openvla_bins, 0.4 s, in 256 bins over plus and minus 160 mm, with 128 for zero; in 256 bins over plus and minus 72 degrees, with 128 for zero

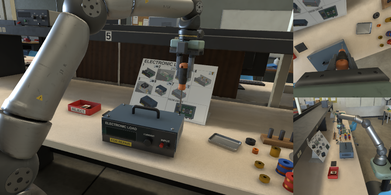R 138 -88 713, -5 95 30, 80 22 -56, 31. Base. Camera 388, 6 -95 -30

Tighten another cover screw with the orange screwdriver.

128 128 128 125 188 148 51 128 128 128
